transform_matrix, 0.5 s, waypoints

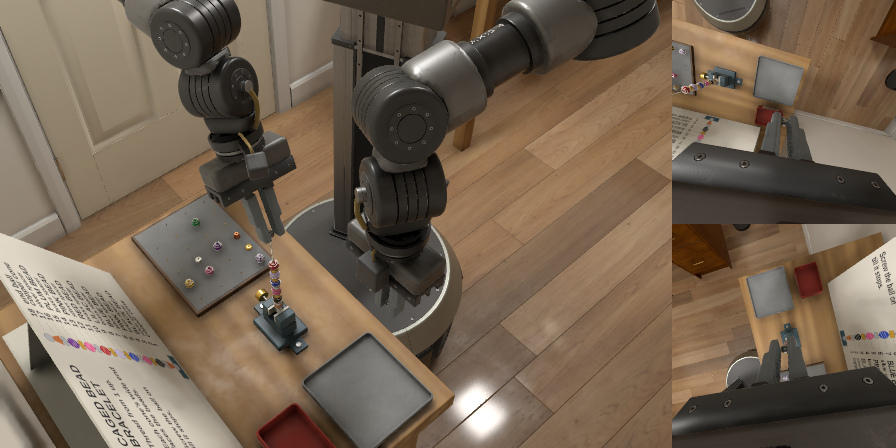R 555 87 255, 19 36 -91, 88 -47 0, 11. L 609 281 277, 0 -1 -100, 40 92 -1, 11. Base. Camera 1091 430 1045, -57 -26 -78, -41 91 0
right matrix: 0.427 0.884 0.192 0.555 0.807 -0.468 0.361 0.087 0.409 0.001 -0.913 0.255; gripper: 0.011
left matrix: -0.916 0.401 0.000 0.609 0.401 0.916 -0.006 0.281 -0.002 -0.005 -1.000 0.277; gripper: 0.011
base: 0.000 0.000 0.000

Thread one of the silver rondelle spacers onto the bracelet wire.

right matrix: 0.427 0.884 0.192 0.556 0.807 -0.468 0.361 0.087 0.409 0.001 -0.913 0.242; gripper: 0.008
left matrix: -0.916 0.401 0.000 0.609 0.401 0.916 -0.005 0.281 -0.002 -0.005 -1.000 0.277; gripper: 0.000
